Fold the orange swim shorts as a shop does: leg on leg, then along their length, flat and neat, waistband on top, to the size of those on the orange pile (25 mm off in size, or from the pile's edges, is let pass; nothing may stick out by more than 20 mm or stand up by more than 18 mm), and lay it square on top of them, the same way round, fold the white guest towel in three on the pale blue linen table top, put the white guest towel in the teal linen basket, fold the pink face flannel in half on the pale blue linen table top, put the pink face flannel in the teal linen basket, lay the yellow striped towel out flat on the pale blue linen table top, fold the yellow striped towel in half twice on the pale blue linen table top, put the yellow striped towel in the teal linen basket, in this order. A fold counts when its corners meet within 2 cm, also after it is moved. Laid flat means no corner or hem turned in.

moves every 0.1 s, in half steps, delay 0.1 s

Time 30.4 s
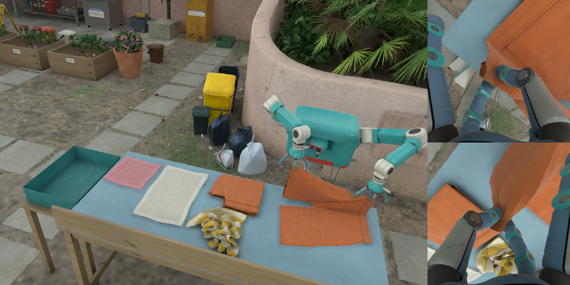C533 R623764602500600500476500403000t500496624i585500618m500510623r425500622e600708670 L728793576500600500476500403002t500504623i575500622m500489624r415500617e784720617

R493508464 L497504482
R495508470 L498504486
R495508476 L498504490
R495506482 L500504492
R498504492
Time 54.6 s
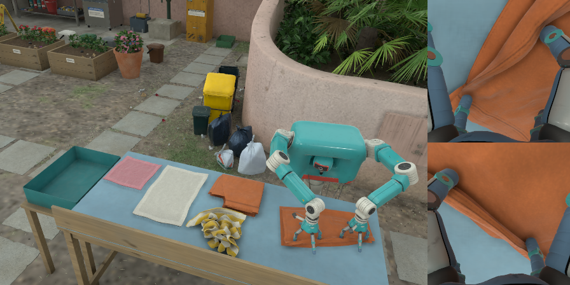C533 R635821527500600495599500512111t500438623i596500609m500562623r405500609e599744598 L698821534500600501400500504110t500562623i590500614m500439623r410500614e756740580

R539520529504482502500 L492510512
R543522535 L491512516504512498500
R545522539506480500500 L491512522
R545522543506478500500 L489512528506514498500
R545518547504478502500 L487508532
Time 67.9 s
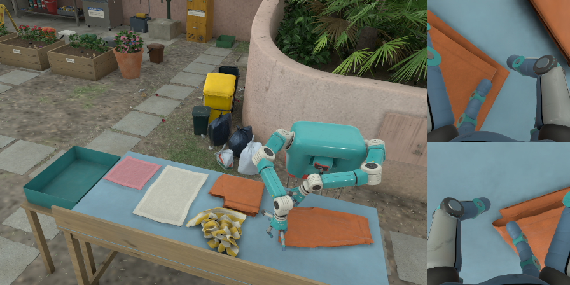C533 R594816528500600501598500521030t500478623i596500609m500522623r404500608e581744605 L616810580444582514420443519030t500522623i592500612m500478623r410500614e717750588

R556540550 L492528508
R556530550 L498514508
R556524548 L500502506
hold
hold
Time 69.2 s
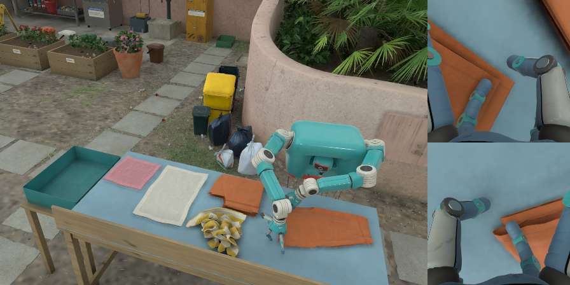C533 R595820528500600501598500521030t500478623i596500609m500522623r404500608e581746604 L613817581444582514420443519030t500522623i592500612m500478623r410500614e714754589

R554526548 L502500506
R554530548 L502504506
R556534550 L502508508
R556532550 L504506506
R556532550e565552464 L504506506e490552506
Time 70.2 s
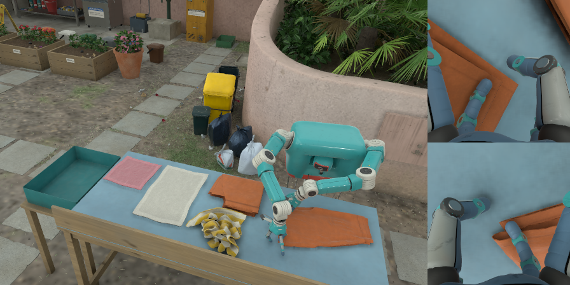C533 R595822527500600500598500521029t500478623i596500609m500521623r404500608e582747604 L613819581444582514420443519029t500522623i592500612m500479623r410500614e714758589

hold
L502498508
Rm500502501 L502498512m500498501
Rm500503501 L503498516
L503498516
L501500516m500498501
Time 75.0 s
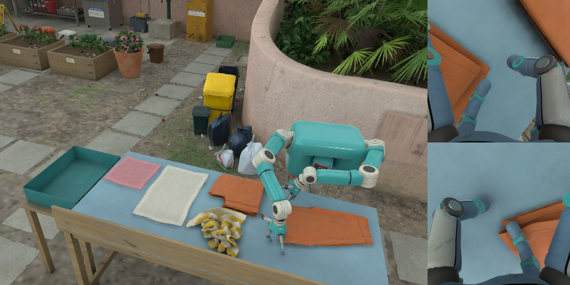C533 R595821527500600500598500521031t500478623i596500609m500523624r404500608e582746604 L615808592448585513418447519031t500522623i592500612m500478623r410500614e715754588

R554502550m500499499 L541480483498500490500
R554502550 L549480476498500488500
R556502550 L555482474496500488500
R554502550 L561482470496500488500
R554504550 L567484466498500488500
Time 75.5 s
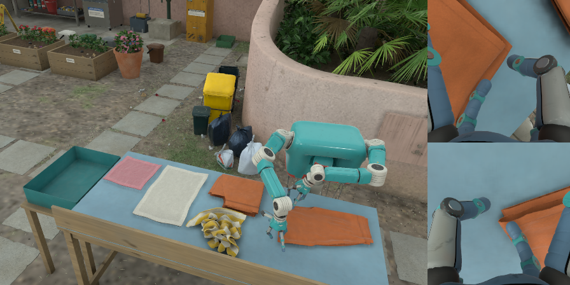C533 R595815527500600500598500521030t500478623i596500609m500522623r404500608e581744605 L628803585457590510413456521030t500522623i592500612m500478623r410500614e723749585

R554508550 L571484464498500488500
R554512548 L575484462498500488500
R552516548 L577486460498498490500
R552518548 L579488457496500490500
R554522548512480502500 L579488457496500488500
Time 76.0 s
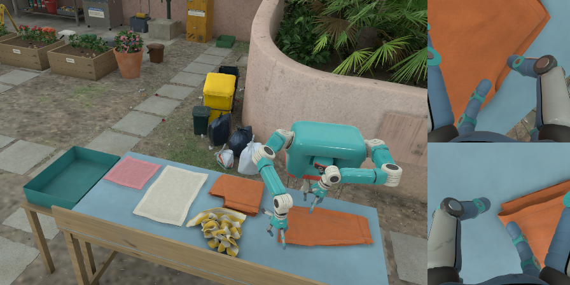C533 R595812527501600501598499520030t500478623i596500609m500522623r404500608e581742605 L649799574466594508409465521030t500522623i592500612m500478623r410500614e738744581

R556524550512482502500 L577488460498500488500
R558524550510484500500 L575490460498500488500
R558524550510484500500 L573492460498500488500
R560524550510484500500 L569494462498500488500
R562524550510484500500 L567496464498500488500
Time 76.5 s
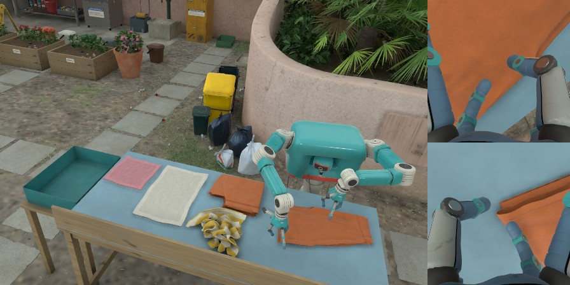C533 R596811528500600501599500517030t500478623i596500609m500522623r404500608e581742605 L670796561476597506406476522030t500522623i592500612m500478623r410500614e753741580

R562522550510484500500 L561498468498500488500
R562522550510484502500 L555500474498502490500
R564522550510484502500 L551502476498502492500
R564522550510486500500 L549504476498502492500
R564522550508486500500 L547508478498504492500
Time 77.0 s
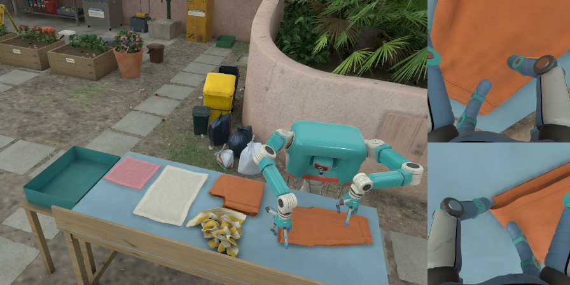C533 R600812528500600501599500513030t500478623i596500609m500522623r404500608e582741605 L686796551485599504404485522030t500522623i592500612m500478623r410500614e762740580

R562522550508486500500e561538464 L545512481498504494500
R562520550508486502500e565540460 L545516483498504494500e488522492
R564520548508488502500 L543518483498504494500e484524493
R562522550510488500500 L542518485498504494500
R560522550510488500500 L542524487500504492500
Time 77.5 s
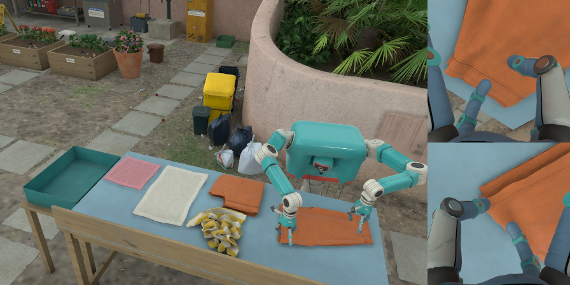C533 R606812529500600500600500509030t500478623i596500609m500522623r404500608e584739605 L699799542491600502403490523030t500522623i592500612m500478623r410500614e769740581

R562524550508488502500 L540526487500506492500
R560522550508488502500 L536526487500506494500
R556520550508490502500 L534528491500506494500
R553520546 L532530495498508494500
R551520546508488500500 L524528499498510494500
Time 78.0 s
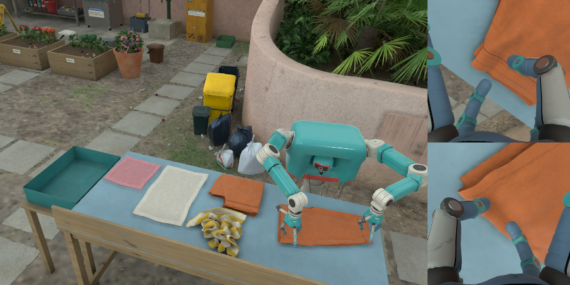C533 R613812531500600500600500505030t500478623i596500609m500522623r404500608e586738604 L711806533496600501403496522030t500522623i592500612m500478623r410500614e773744581

R547520547508488500500 L518524501500508494500
R543518545508488502500 L510520508
R539518545508488502500 L504518514500510496500
hold
R531516543 L489506526
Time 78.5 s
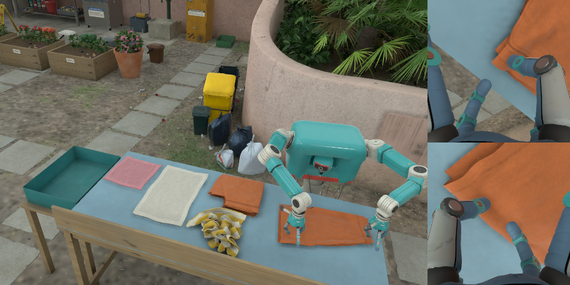C533 R617813532500600501600500503030t500478623i596500609m500522623r404500608e588738603 L718811528500600500403500523030t500522623i592500612m500478623r410500614e775746581

hold
hold
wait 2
R527518543
hold
hold
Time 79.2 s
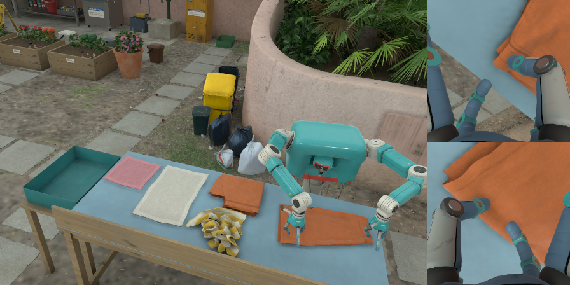C533 R617813532500600501600500503030t500478623i596500609m500522623r404500608e588738603 L718811528500600500403500523030t500522623i592500612m500478623r410500614e775746581

hold
R527520541 L489508528
R525524539508488500500 L491512526
R527526537508490500500 L493518522
R527528537508490502500 L495522522
R529528539508490502500 L495524524502510500500
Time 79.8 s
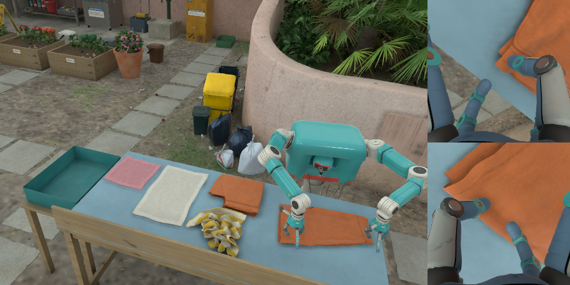C533 R616815531500600501600500501030t500478623i596500609m500522623r404500608e588739603 L719813527500600500403500523030t500522623i592500612m500478623r410500614e775747581

R529530543508490502500 L493522524
R531530545 L489522524
R533530545508486500500 L487524528
R533530545 L487524530
R534532547 L485524530
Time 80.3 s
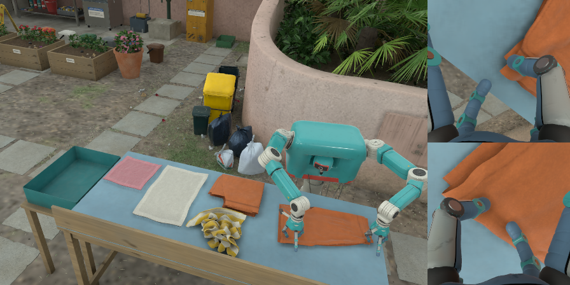C533 R616818530500600501600500498030t500478623i596500609m500522623r404500608e589742602 L720818526500600500403500523030t500522623i592500612m500478623r410500614e775750581

R534530547 L483524531
R534530547 L485522530
R535528545 L485518530
R535526545 L485516530
hold
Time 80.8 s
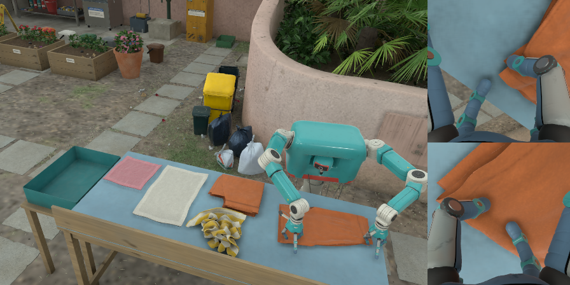C533 R616822530500600501600500498030t500478623i596500609m500522623r404500608e589744601 L720823526500600500403500523030t500521623i592500612m500478623r410500614e775752581

L485510530504510500500
hold
L485508530
R534520547
R532520547m500500501 Lt500502500
R530520547508486500500 Lt500502501
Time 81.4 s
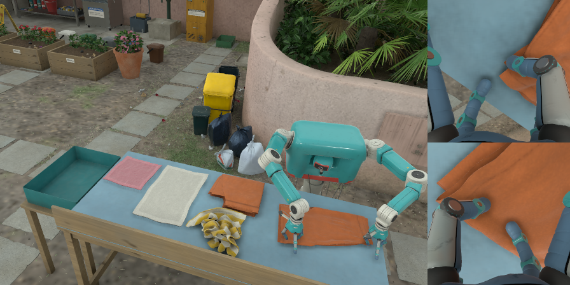C533 R615822530500600501600500498030t500478623i596500609m500522623r404500608e589744601 L720823526500600500403500522029t500521623i592500612m500478623r410500614e775753580

R526520549
R524520549
R522520547
R520520547e541546477
R520520547t500498500e543542477
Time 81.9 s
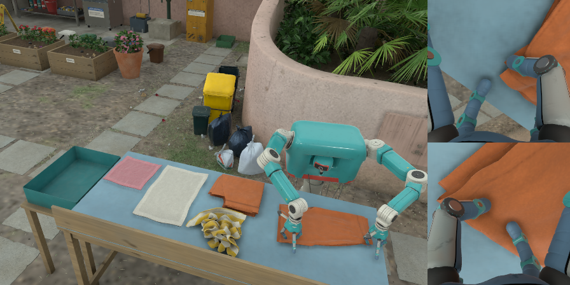C533 R614822531500600500600500498030t500479623i596500609m500523624r404500608e587744602 L720823526500600500403500522030t500521623i592500612m500478623r410500614e775753580

R520518547m500498499e539544479
R518520547t500498501
R520520547 Lt500502501
R521518545
R523518545
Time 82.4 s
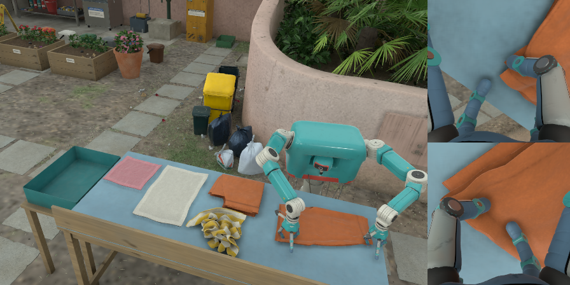C533 R611822532500600500600500498030t500479623i596500609m500522623r404500608e586742603 L720823526500600500403500522030t500521623i592500612m500478623r410500614e775753580

hold
Rt500498501
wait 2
R525518543
R523518543
R521518543t500497501
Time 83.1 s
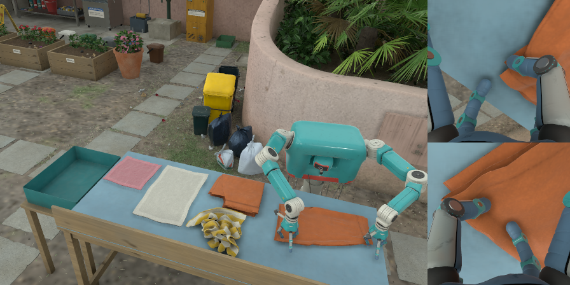C533 R610822532500600501600500498030t500479623i596500609m500522623r404500608e585742603 L720823526500600500403500522030t500521623i592500612m500478623r410500614e775753580

R521518543m500498500
R519518543 Lt500503501
R519518543
R519518543506488500500m500498499
R521518543
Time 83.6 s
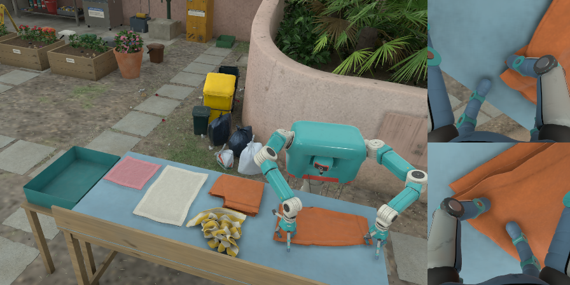C533 R608822532500600501600500498030t500478623i596500609m500522624r404500608e583742604 L720823526500600500403500522030t500522623i592500612m500478623r410500614e775753580

hold
hold
hold
Rt500488500m500508500 L485502532t500512501m500491500
Rt500484500m500512500 L485496532t500515501m500490500
Rt500484500m500514500 L483490533t500514500
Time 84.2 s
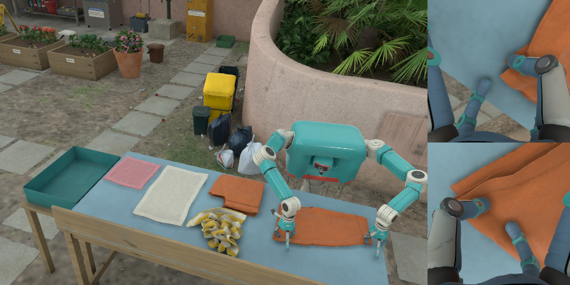C533 R607822533500600500600500498031t500477623i596500609m500522622r404500608e582742605 L721823526500600500403500522035t500525623i592500612m500476623r410500614e775753581

R529516541t500489500m500512500 L483484533t500509499
Rt500492500m500509500 L483478531t500499499
Rt500502500m500496500 L483476531t500495500
R529508539t500513498i498500502m500481496r504500503 L483478533t500494500
R529498539t500522494i495500504m500469489r505500504 L483478535
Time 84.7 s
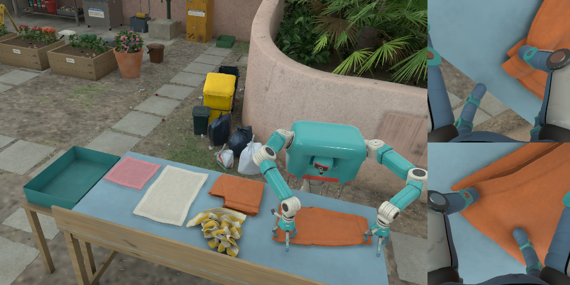C533 R606822533500600500600500498058t500463622i596500609m500534622r404500608e582742605 L721817526500600500403500522054t500535623i592500612m500468623r410500614e775750581

R531488539508486500500t500523491i493500505m500469485r505500504 L477476543
R533482539t500493503i502500498m500513504r497500498 L472476555500508498500
R531482539 L464478567
R531488539506488500500m500524509 L456478575500506500500
R533494539506490502500 L451478582
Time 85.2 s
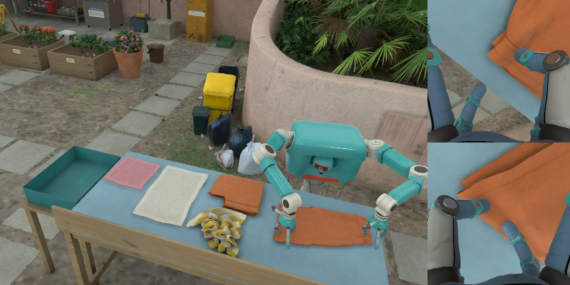C533 R606815533500600500600500498033t500474622i594500610m500521620r405500609e582739606 L717810532500600500403500522051t500532623i592500612m500468623r410500614e776746582

R537500537506492502500 L449478584502504500500
R541504537506494502500 L445482582500502498500
R543506537504494500500 L444486578500500498500e444502488
R549508534504492502500 L446490572
R553508532504492502500e565534460 L450494566
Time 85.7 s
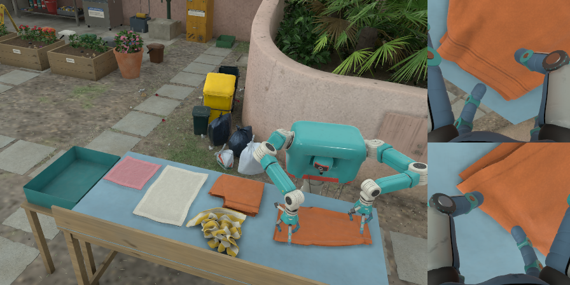C533 R609811533500600499600500493049t500469623i596500609m500531623r404500609e582737606 L703804550500600500403500522051t500532623i592500612m500468623r410500614e772740582

R557508532504494502500e565536460 L452498556
R561506534504494502500e563544458 L453498547
R563510534506494502500e567548458 L451500548
R565512532506494502500e573546458 L451502546
R571512534506494502500 L451502546
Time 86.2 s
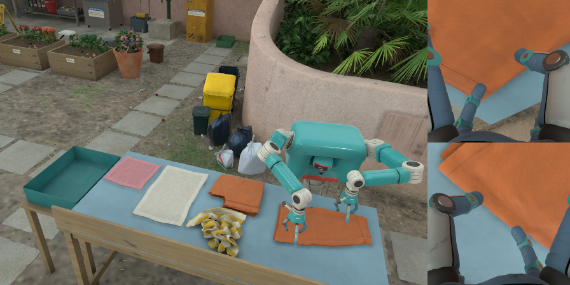C533 R617809531499600497599501488050t500469623i596500609m500531623r404500609e588734604 L690803565500600500403500523051t500532623i592500612m500468623r410500614e762738581

R575514534504494502500 L451502544
R579516534 L449504544498500500500
R581516533506492502500 L449506542
R585516535506494504500 L451506540
R587518539506492504500 L453506535
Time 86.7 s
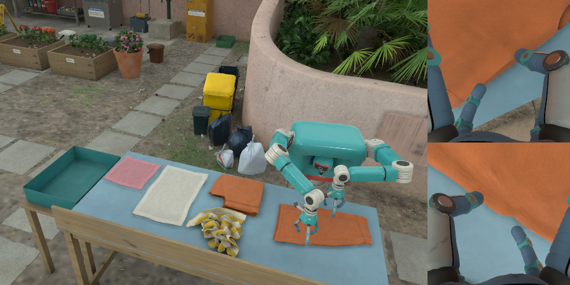C533 R632808529499600496598500483050t500469623i596500609m500531623r404500609e598735601 L677804575500600500403500523051t500532623i592500612m500468623r410500614e748738581

R583520541506490504500e595554471 L459506529
R575522544 L465506525
R567522546508488504500 L471506523
R556526548 L477506517
R542528551 L488504510
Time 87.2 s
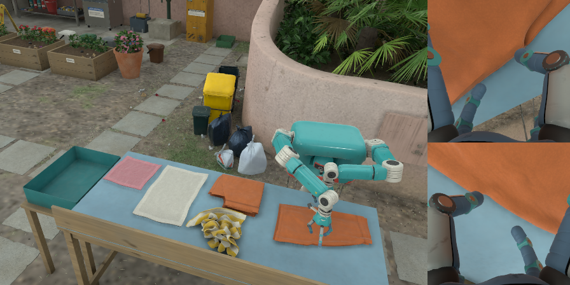C533 R647807527498600494598501478050t500469623i596500609m500531623r404500609e611736598 L666806582500600500403500523051t500532623i592500612m500468623r410500614e737739582

R530526555508484504500
L500500506
hold
hold
hold
R522534559510484504500 L496510502
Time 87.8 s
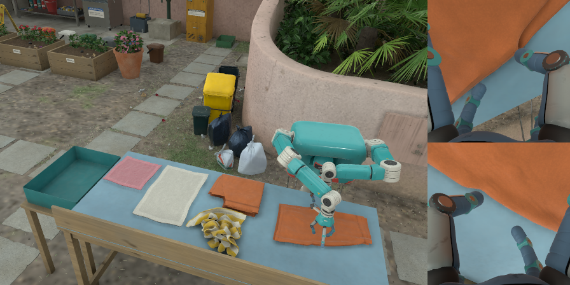C533 R649807526498600494597500478050t500469623i596500609m500531623r404500609e612736598 L665806582500600500403500523051t500532623i592500612m500468623r410500614e736739582

R520542561512486504500 L494520500500502500500
R518550561514488504500 L492530500
R518554563516488501500 L490534500500504500500
R518554565516486501500 L490536500500504500500
R520552563516486501500 L492534500500504500500
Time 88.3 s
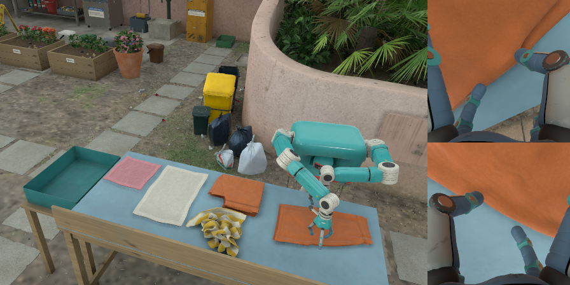C533 R648812527499600497597500475050t500469623i596500609m500531623r404500609e611739597 L663812581500600500403500525051t500532623i592500612m500468623r410500614e734743582

R524550563 L496528502
R528546563512484502500 L498524502
R528542563 L500522504
R530540561 L500520504500502500500
R530538561 L500518506
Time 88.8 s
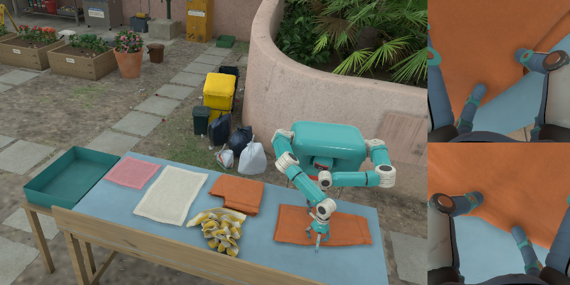C533 R647819529500600501596500473050t500469623i596500609m500531623r404500609e611744596 L662819581500600500404500526051t500532623i592500612m500468623r410500614e733747582

R528536559 L498516506
R528534559 L498512506
R530530561 L500508504
R530530561512482502500t500499500
hold
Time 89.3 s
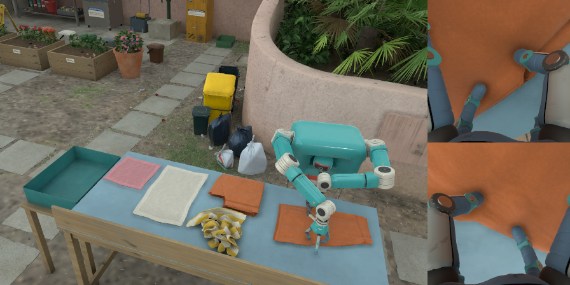C533 R647822529500600500596500473049t500469623i596500609m500531623r404500609e611746596 L662822581500600500404500527050t500531623i592500612m500468623r410500614e732749581

Rm500501501
Lm500501501
hold
Rt500503501m500497501 Lt500497500i505500496m500504500r494500495
Rt500504500m500496500 Lt500496500m500505500
Rt500505500m500496500 Lt500496500m500505500
Rt500505500m500495500 Lt500496500m500505500
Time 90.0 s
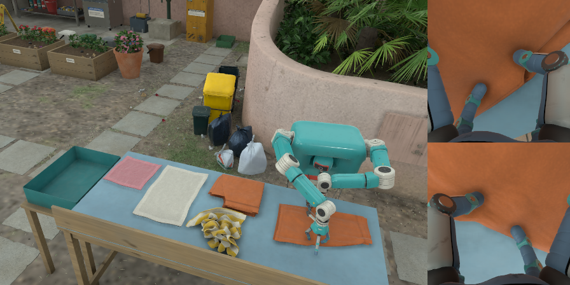C533 R647822528500600501596500473047t500470623i596500609m500530623r404500609e611746596 L662822581500600500404500527047t500530623i594500611m500469623r406500611e732749581

Rt500505500 Lt500496500m500505500
Rt500505500m500496500 Lt500496500m500506500
Rt500505500m500495500 Lt500495500
Rt500505500 Lm500506500
Rt500505500m500495500 Lt500495500m500506500
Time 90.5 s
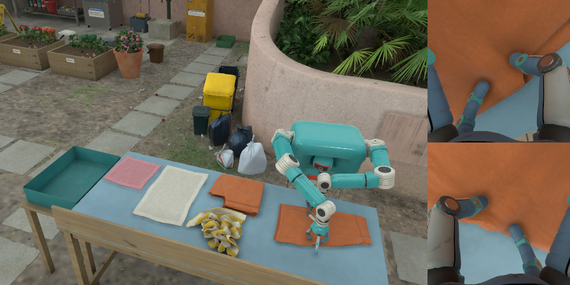C533 R647822528500600501596500473037t500476623i596500609m500526623r404500609e611746596 L662822581500600500404500527038t500525623i596500609m500474624r404500609e732749581

Rt500505500m500495500 Lt500495500m500506500
Rt500506500m500495500 Lt500495500m500507499
Rt500506500m500495500 Lt500495500m500507499
Rt500506500m500495500 Lt500495500
Rt500501500m500495500 Lt500494500m500506500
